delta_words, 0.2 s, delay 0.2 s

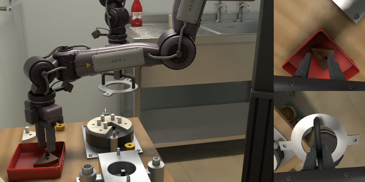R -67 351 1197, 0 100 0, 35 0 94, 11. L -245 442 836, 0 100 0, 73 0 -68, 34. Base. Camera 490, 0 32 95, 100 0 0

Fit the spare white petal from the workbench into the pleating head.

R up 1 close 11 L left 44 up 21 away 68 ccw 9 B500500500
